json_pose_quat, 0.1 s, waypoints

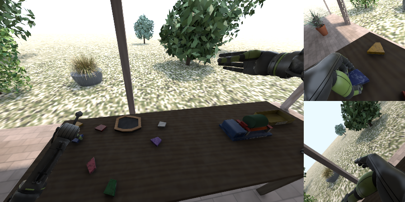R 533 -199 480, 40 90 -15, 91 -42 -8, 96, tips 15 -12 123, 21 106 124, 4 106 125, -13 107 122, -28 104 102. L 426 519 19, 34 2 -94, 4 -100 0, 24, tips 15 -19 124, 14 -72 125, 7 -44 67, -10 -40 59, -21 -39 54. Base. Camera 108 11 567, 81 10 -58, 12 -99 0
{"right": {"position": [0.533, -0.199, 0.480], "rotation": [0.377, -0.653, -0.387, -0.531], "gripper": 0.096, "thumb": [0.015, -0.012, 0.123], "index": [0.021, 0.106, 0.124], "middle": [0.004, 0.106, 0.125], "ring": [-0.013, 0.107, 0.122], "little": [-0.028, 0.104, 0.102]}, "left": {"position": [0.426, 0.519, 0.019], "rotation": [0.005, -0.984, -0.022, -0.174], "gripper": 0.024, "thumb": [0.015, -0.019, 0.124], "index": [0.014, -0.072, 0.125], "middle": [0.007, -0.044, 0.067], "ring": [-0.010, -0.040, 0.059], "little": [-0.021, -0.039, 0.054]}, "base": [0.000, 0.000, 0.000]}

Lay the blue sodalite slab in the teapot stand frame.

{"left": {"position": [0.425, 0.519, 0.032], "rotation": [0.005, -0.984, -0.020, -0.175], "gripper": 0.009, "thumb": [0.016, -0.034, 0.121], "index": [0.016, -0.059, 0.122], "middle": [0.007, -0.044, 0.065], "ring": [-0.010, -0.041, 0.058], "little": [-0.021, -0.040, 0.052]}, "base": [-0.001, 0.000, 0.000]}
